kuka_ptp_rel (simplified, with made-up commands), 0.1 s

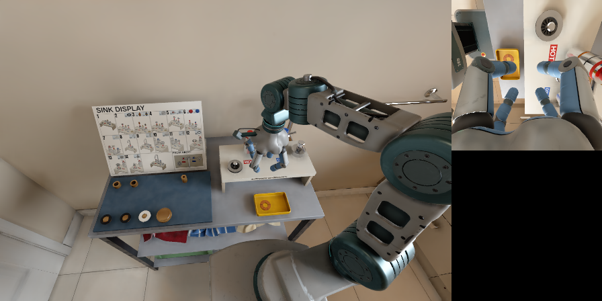R joints 78 -105 6 105 0 70 72, 398 -7 201, 0 0 -100, 71 -71 0, 57, tips 0 -38 157, 38 0 157, 0 38 157, -38 0 157. Torso joints 579. Base. Head -5 50. Camera 17 156 727, 64 -6 -77, -9 -100 0

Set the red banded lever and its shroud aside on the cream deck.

PTP_REL {A1 -2.90, A2 3.30, A3 1.46, A4 -4.91, A5 0.04, A6 3.47, A7 -0.45}
GRIP(57.4)
